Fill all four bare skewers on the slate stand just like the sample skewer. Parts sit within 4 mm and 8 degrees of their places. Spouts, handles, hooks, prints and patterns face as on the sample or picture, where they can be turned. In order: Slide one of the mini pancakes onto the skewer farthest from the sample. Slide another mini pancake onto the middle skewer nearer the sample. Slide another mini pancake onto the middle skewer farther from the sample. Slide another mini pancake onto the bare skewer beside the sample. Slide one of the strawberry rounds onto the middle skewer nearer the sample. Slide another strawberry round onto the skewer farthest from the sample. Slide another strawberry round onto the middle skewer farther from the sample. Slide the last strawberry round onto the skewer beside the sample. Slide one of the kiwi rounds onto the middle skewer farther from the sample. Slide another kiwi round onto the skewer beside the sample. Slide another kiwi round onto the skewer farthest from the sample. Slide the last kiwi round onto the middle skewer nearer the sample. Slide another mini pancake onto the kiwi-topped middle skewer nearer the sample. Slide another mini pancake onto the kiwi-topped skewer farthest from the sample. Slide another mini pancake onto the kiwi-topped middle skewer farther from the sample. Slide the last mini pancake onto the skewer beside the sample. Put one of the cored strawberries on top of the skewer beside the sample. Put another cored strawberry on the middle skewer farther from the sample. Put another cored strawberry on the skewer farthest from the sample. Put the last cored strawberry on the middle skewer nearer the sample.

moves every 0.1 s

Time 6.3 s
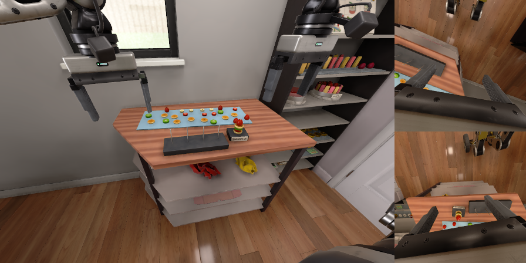C537 R556532338499600500407499464110e605492287 L454539326500600500407500464110e410500271

hold
R500503500 L500503500
R500510500e500509500 L500510500e500509500
R500518500e500518500 L500518500e500518500
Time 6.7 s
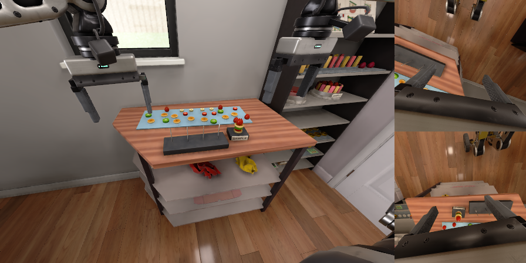C537 R556532338499600500407499464110e605491287 L454540326500600500407500464110e410499271

R500523500e500522500 L500523500e500523500
R500523500e500522500 L500523500e500522500
R500520500e500521500 L500520500e500521500
R500513500e499517500 L500513500e501516500
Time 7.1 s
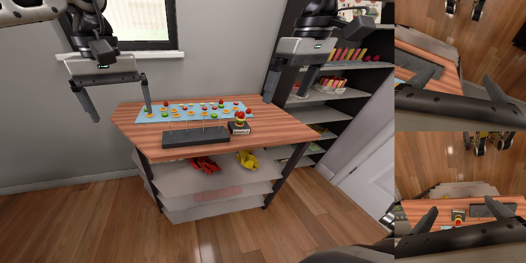C537 R556532338499600500407499464110e605491287 L454539326500600500407500464110e410499271

R500505500
hold
hold
hold
hold
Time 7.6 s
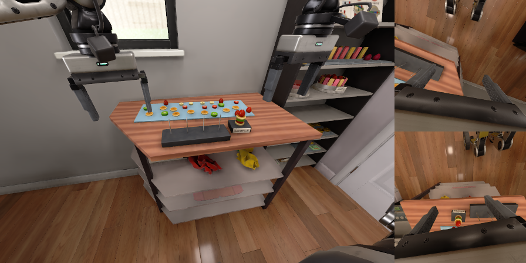C537 R556532338499600500407499464110e605492287 L454539326500600500407500464110e410500271

L500501500 B500500499
B500500494
B500500484
B500500474
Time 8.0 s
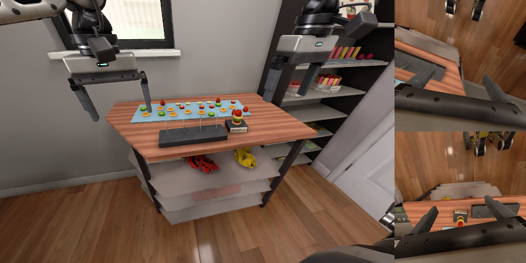C537 R556532338499600500407499464110e604492288 L454539326500600500407500464110e410500270

R501500500 L501500500 B500500465
R501500500 B500500456
B500500448
L501500500 B500500440
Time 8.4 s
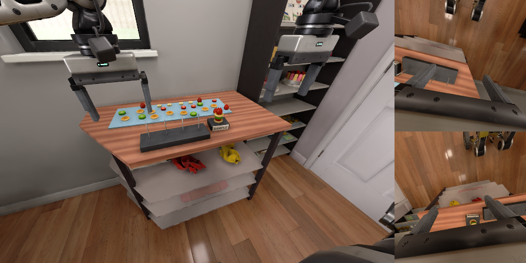C537 R556532338499600500407499464110e604492289 L454539326500600500407500464110e409500269

R501500499 B500500434
B500500429
B500500425
B500500422
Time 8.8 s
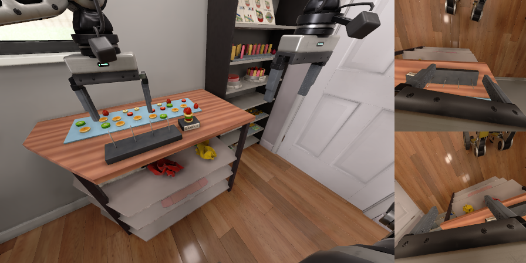C537 R556532338499600500407499464110e604492290 L454539326500600500407500464110e409500268

B500500421
L501500500 B500500420
B500500421
B500500423
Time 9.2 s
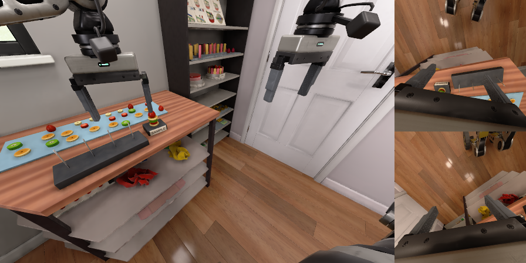C537 R556532338499600500407499464110e603492290 L454539326500600500407500464110e409500269

B500500426
B500500431
B500500437
L499500500 B500500443
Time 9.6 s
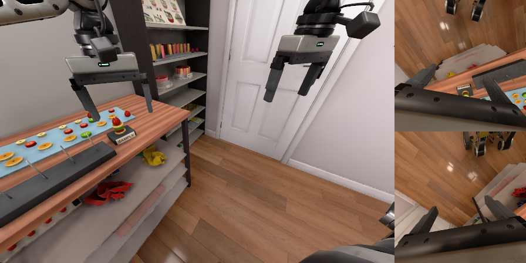C537 R556532338499600500407499464110e604492289 L454539326500600500407500464110e409500269

B500500450
B500500459
R499500501 B500500468
L499500500 B500500477
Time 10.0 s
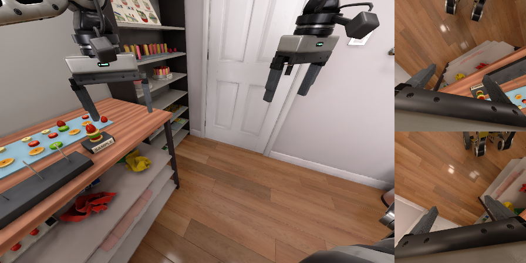C537 R556532338499600500407499464110e605492288 L454539327500600500407500464110e410500270

B500500487
R499500500 L499500499 B501500498
B505500509
B512500521
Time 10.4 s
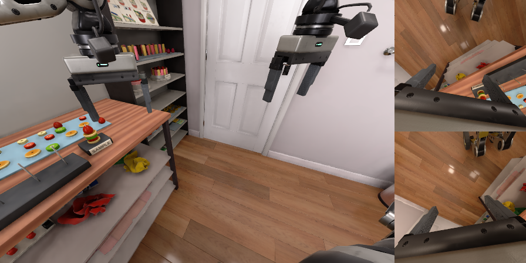C537 R556532338499600500407499464110e606492286 L454539326500600500407500464110e411500272

L499500501 B520501533
R498501502 B527501544
L498501501 B533501554
B537502563
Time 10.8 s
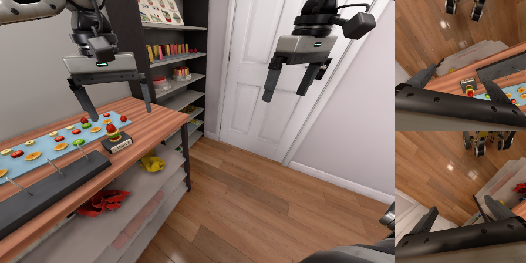C537 R556532338499600500407499464110e605492287 L453539326500600500407500464110e410500271

B541503569
L499500499 B543503573
B545503576
B545503576
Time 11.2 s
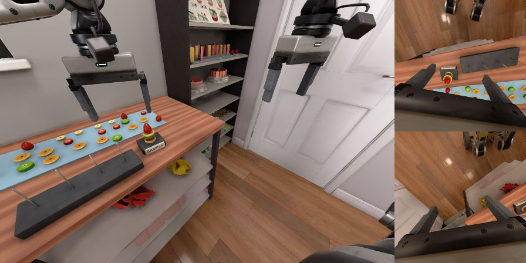C537 R556532338499600500407499464110e607492282 L453539326500600500407500464110e412500271

R499499500 L499500500 B544503574
B541503571
B538503565
B534502557
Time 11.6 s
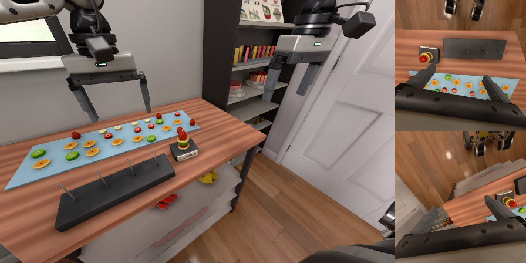C537 R556532338499600500407499464110e607492283 L453539326500600500407500464110e412500271

L501500500 B528501548
R501500499 B522501538
B515501526
R501500499 B508500514
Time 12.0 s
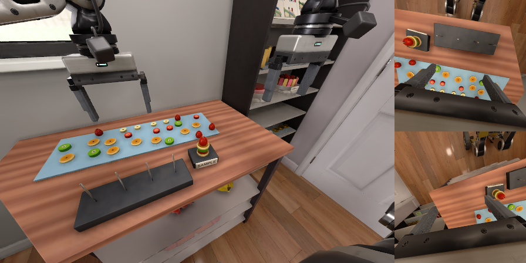C537 R556532338499600500407499464110e605492286 L453539326500600500407500464110e411500271

R502500499 L502499500
hold
hold
hold
hold
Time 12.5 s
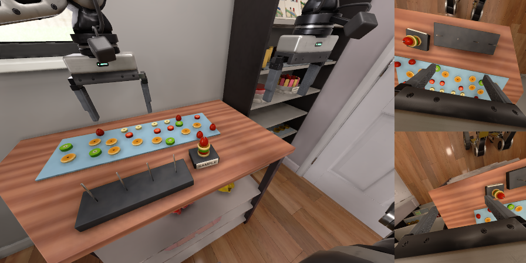C537 R556532338499600500407499464110e605492287 L454539326500600500407500464110e410500271

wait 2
R500500500500501500500
R501500501500503501500
R502499501501505502500
R504499501501508503500
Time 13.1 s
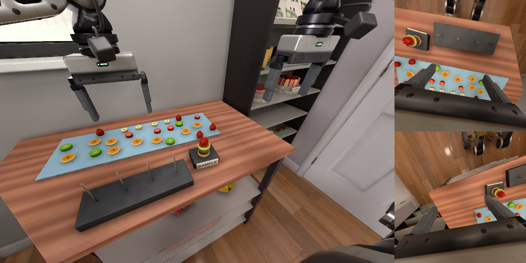C537 R556531339498600501405498468110e606493287 L454539326500600500407500464110e410500271

R505499502501511504500
R505499503501514505500
R506499504501516506500e507505493
R507499504501519507500e508506492
